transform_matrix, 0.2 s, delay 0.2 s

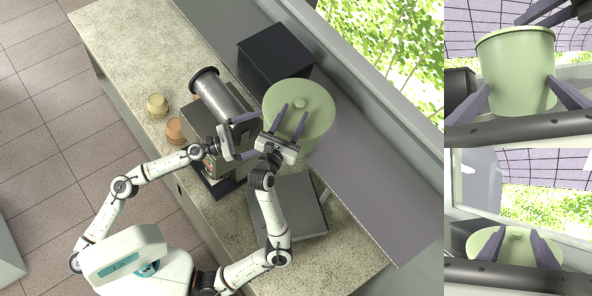R 544 -410 1679, 96 -27 0, -27 -96 0, 55. L 557 -331 1523, 38 -88 29, -92 -40 0, 128. Camera -200 -311 2799, 46 8 -89, 19 -98 1
right matrix: -0.002 -0.271 0.963 0.544 0.003 -0.963 -0.271 -0.410 1.000 0.002 0.003 1.679; gripper: 0.055
left matrix: -0.114 -0.918 0.380 0.557 0.265 -0.397 -0.878 -0.331 0.957 0.000 0.289 1.523; gripper: 0.128

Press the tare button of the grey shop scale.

right matrix: 0.023 -0.128 0.991 0.451 0.020 -0.991 -0.129 -0.396 1.000 0.023 -0.020 1.676
left matrix: -0.115 -0.917 0.382 0.557 0.265 -0.399 -0.878 -0.331 0.957 0.000 0.289 1.523
